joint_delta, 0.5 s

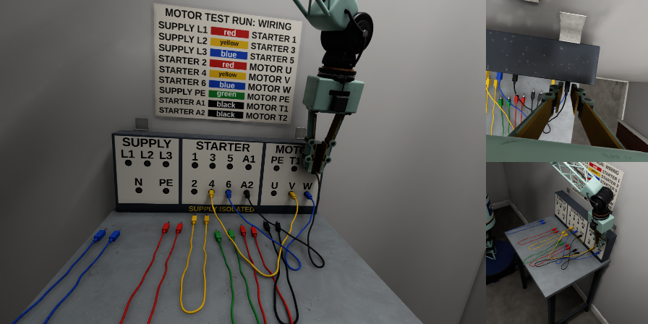R joints 40 60 58 12 57 -70, 875 -627 173, 17 8 -98, 41 -91 0, 22. Torso joints 201. Base. Camera 155 -617 337, 93 27 -24, 29 -95 7

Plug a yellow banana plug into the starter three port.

R489437624507440493500 B500500500
